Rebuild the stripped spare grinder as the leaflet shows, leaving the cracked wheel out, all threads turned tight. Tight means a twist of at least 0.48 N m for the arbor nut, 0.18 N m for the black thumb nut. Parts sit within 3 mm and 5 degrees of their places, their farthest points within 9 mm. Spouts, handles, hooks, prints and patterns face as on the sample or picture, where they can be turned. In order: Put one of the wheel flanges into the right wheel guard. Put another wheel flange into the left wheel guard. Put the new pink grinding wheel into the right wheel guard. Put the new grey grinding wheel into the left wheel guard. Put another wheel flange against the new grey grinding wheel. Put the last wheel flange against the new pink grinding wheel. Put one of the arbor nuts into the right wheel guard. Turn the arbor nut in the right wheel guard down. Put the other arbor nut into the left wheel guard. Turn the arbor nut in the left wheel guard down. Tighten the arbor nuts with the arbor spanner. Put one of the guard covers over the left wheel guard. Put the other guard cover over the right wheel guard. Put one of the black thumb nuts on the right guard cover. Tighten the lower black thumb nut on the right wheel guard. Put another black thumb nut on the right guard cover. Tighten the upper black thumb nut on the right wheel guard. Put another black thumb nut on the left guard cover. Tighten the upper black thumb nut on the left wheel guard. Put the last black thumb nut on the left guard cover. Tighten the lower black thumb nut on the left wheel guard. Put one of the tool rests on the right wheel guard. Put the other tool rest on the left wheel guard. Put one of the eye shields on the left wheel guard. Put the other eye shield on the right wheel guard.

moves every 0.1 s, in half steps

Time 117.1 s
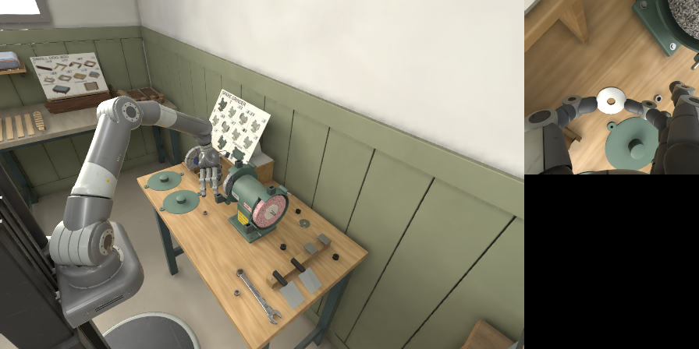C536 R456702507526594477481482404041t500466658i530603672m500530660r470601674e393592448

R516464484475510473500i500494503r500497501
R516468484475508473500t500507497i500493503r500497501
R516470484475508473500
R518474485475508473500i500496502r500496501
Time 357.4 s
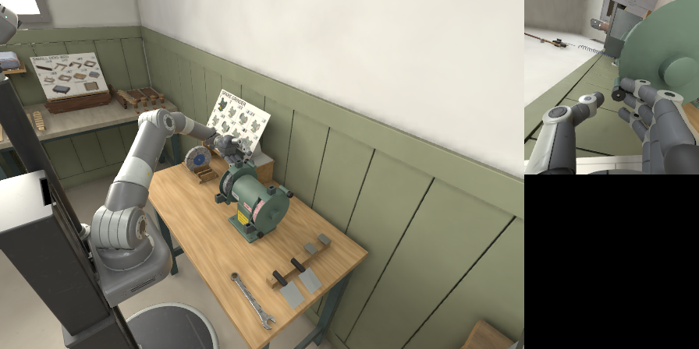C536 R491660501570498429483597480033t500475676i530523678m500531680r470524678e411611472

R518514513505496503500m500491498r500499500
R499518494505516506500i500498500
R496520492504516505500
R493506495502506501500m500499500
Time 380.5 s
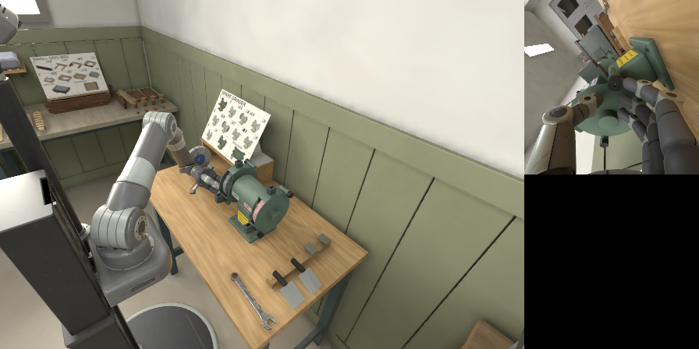C536 R467692482573498432545576546025t500474676i530525679m500523678r470523678e413613473

R507538500514498515500i500495499m500499500
R477536481512516514500i500499500
R462538474514522515500m500501500
R460542470514524515500
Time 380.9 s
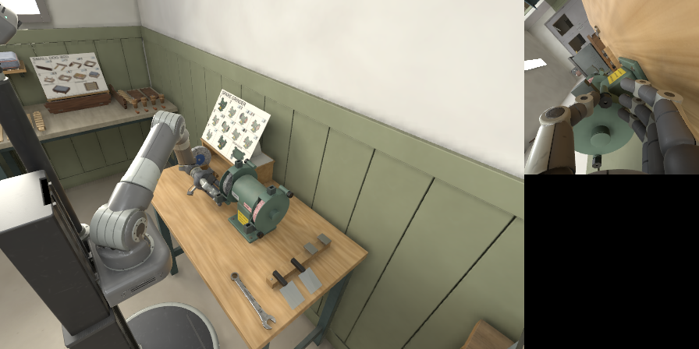C536 R462701478565513426541576550031t500469677i530523678m500523678r470523678e421612472

R470508474500524503500t500508498
R473470479486520492500
R496460499485500487500t500502499
R523464519488484486500e467502506
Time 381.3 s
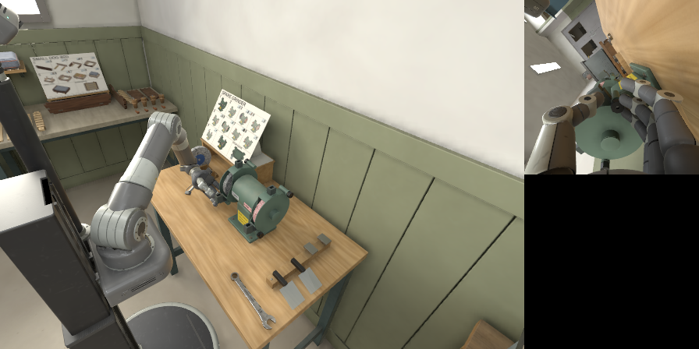C536 R459696476561504421548577541029t500475676i530523678m500527679r470527679e417613473

R536460525486478485500r500492498e461500504
R537458524487478484500t500499500m500492498r500497499e448500505
R525484517495482494500m500490498r500499500e472498502
R522506513503486502500m500496499r500501500
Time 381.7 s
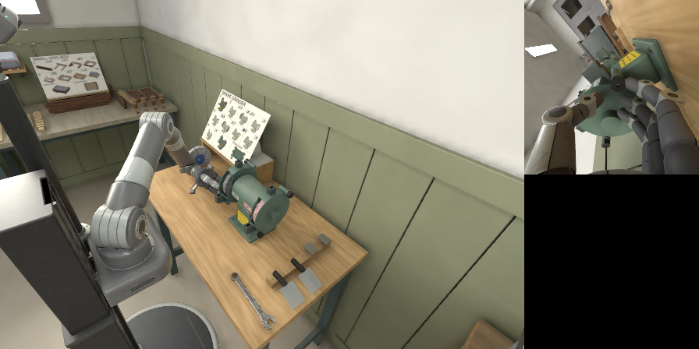C536 R466691482572496430547576544025t500474676i530528679m500523678r470523678e410613474

R514512505504492505500i500491498m500499500
Ri500496499m500501500
Ri500499499
Ri500501500
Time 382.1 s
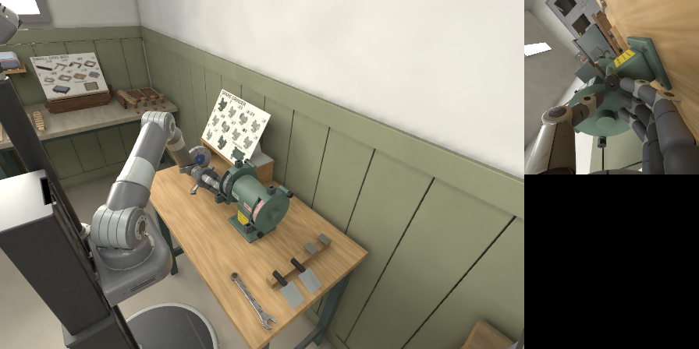C536 R467692482573498432545577546025t500474676i530522678m500523678r470524678e412612473

R503500500
hold
hold
R503500500
hold
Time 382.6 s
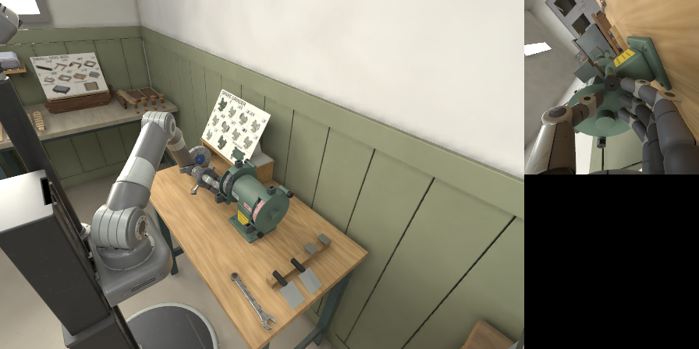C536 R467692482573498432545577546026t500474676i530523678m500523678r470524678e412612473

hold
hold
R507510505505494503500
R510520507507492507500
R493526493510506510500
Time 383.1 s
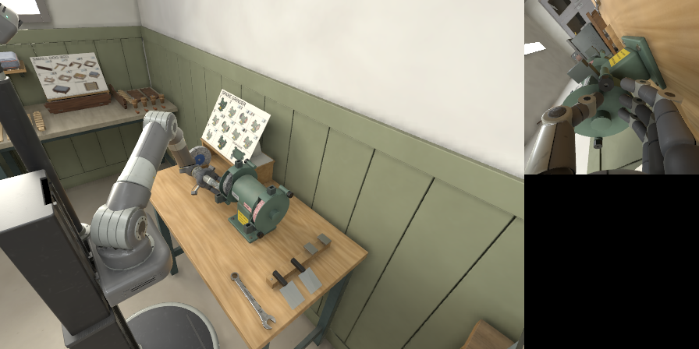C536 R469694483576501434541577549026t500474676i530523678m500523678r470524678e414612473

R472530478512520514500
R465536473514524515500
R463542469512524514500t500507499
R468508475500522503500t500510498
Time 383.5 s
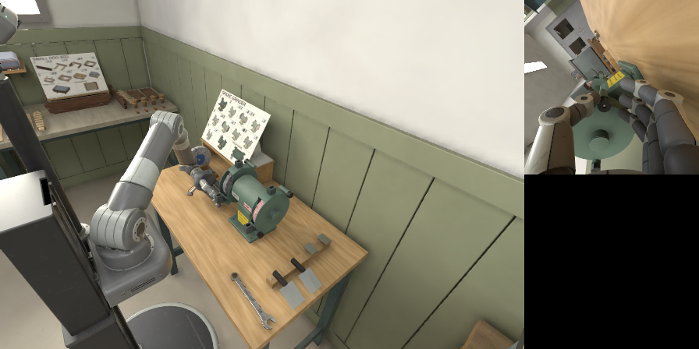C536 R461702478564514424542576549030t500470677i530523678m500523678r470524678e421612472

R473470479489520492500t500506499e477506506
R497460498485502487500t500502500e464506506
R526464518486484485500e462504505
R536460525486476485500t500499500r500493499
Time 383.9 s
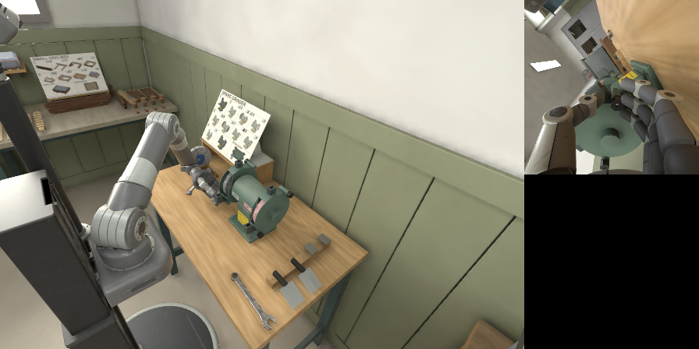C536 R461695477563502422548577541031t500475676i530523678m500530679r470526678e414613473

R534458524486478485500m500493499r500498500
R530494523498478496500m500492498
R531526522510480510500i500493499
R506540499514498515500m500499500
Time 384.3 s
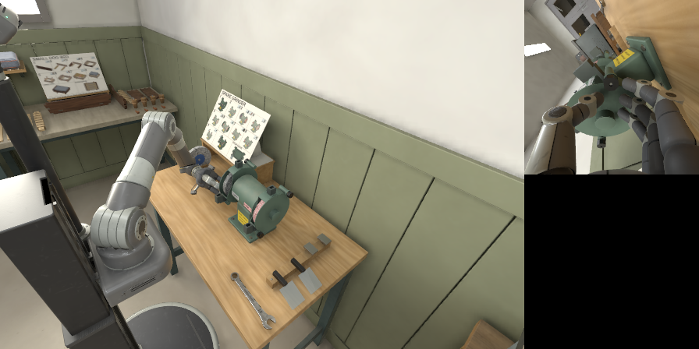C536 R468693483574500433543577548025t500474676i530525678m500523678r470523678e413612473

R475538480514516515500
R463538472514522515500m500501501e545498492
R461542468514524515500t500506499
R470510474502524504500t500510498
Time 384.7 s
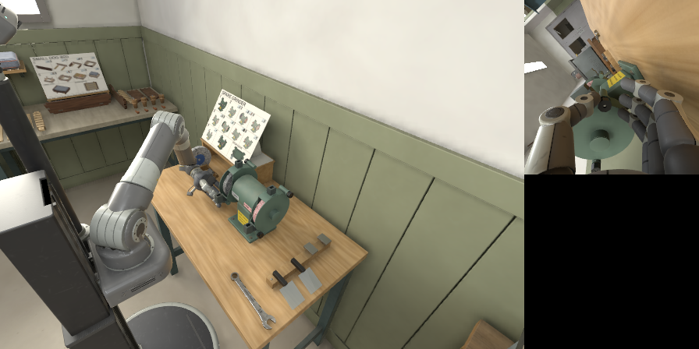C536 R462702478564515424542576550030t500470677i530523678m500523678r470523678e422612472

R472470478487520491500t500505499
R494458498485502487500t500502500
R525464520486484488500
R536460525486476485500t500499500r500492498
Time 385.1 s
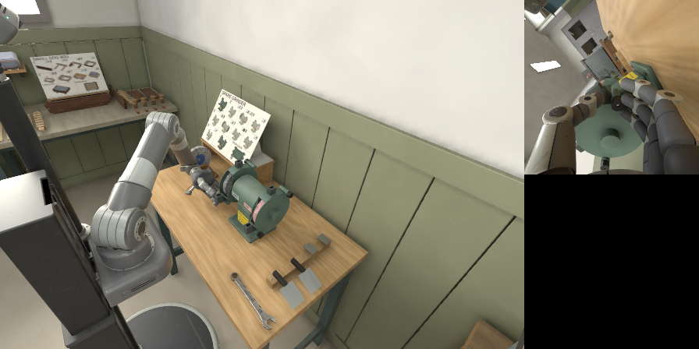C536 R459696476561505421548577541029t500475676i530523678m500527679r470528679e414613473

R538458526487476484500m500493498r500497499
R532492525498478496500m500491497
R534524524510480510500e542488493
R507538500514496515500i500495499m500499500e549492493
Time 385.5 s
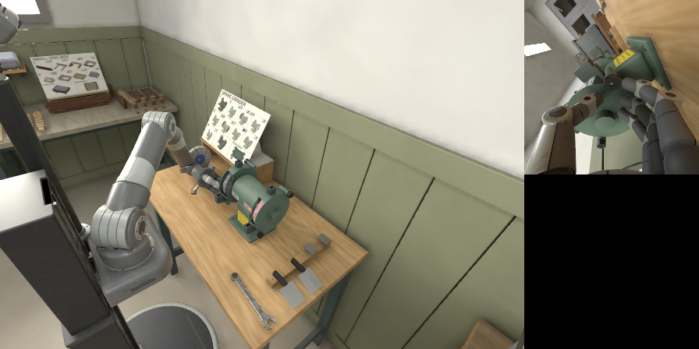C536 R468693483574500433543577548025t500474676i530525679m500523677r470523678e414612473

R478538479515514513500i500499499
R463538472514522515500m500501501
R456544465514526515500t500505499
R467514470500524503500t500510498
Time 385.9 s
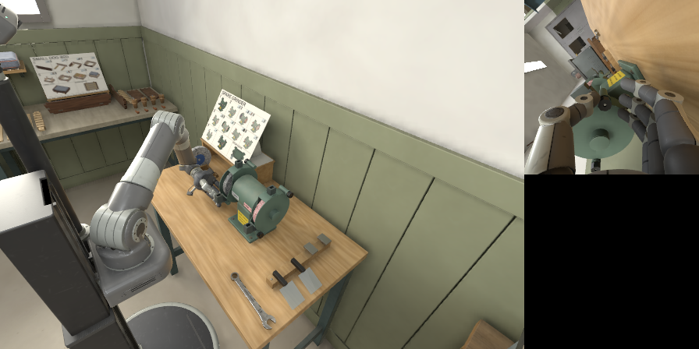C536 R461702478564515424541576550030t500470677i530523678m500523678r470523678e422612472

R473472479487520491500
R496460499485502487500t500502500
R523464519488484486500
R536460525486476485500t500499500r500493498
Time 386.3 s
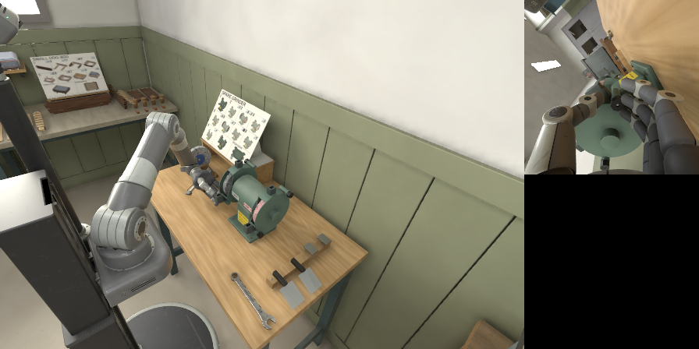C536 R461695477563502422548577541032t500475676i530523678m500530680r470525678e414613473

R534458524486478485500m500493498r500498500
R518490513501492498500m500491497e510494497
R511520505515504513500i500493499m500496499
R507522500514506512500i500492499m500499500
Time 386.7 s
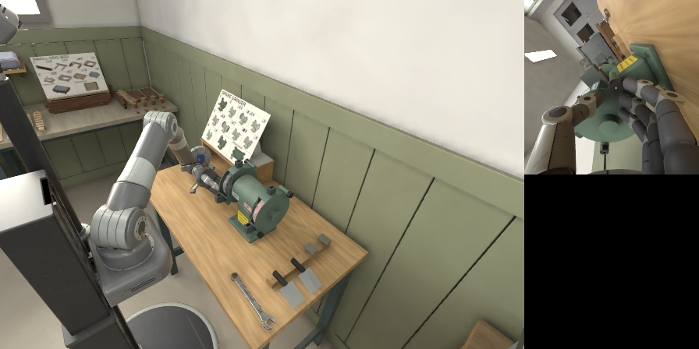C536 R466693480568502427546577545025t500474676i530526678m500522677r470524678e415612473

Ri500497500m500501501
R497502500502500501500
Ri500501500m500501500
R502500497t500504500i500496500m500495500r500495500
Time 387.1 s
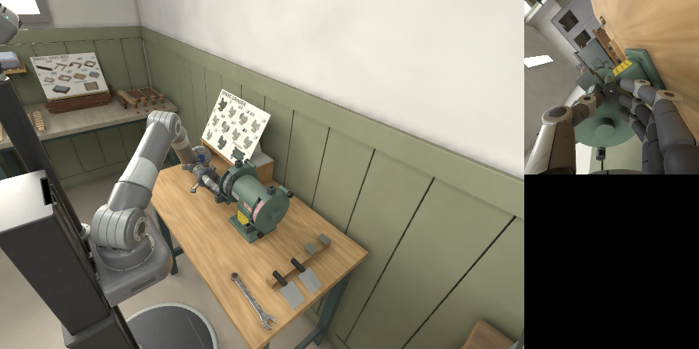C536 R466694480567505426545576546026t500474676i530523678m500523678r470524678e417612472

Ri500495500
R501500498t500504500m500495500r500494500
R502500497501500498500t500504500i500495500m500494500r500494500
R501500498503500495500t500504500i500495500m500494500r500494500
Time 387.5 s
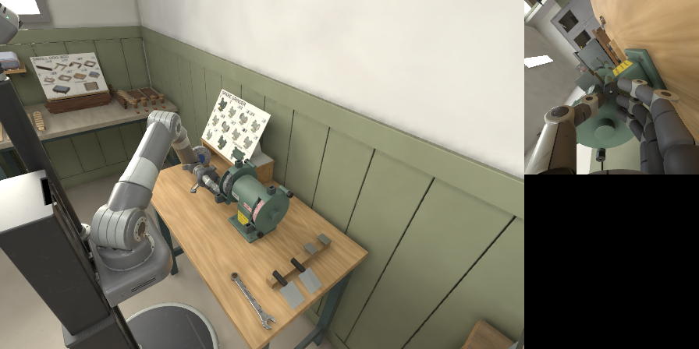C536 R466694480567505426545576546016t500478676i530518678m500518678r470518678e417611472

R498498499505500493500t500504500i500495500r500494500
R500498497507500493500t500501500i500495500m500494500r500494500
R500498497510500490500t500499500i500495500m500499500r500494500
R498498499512502486500i500500499r500494500
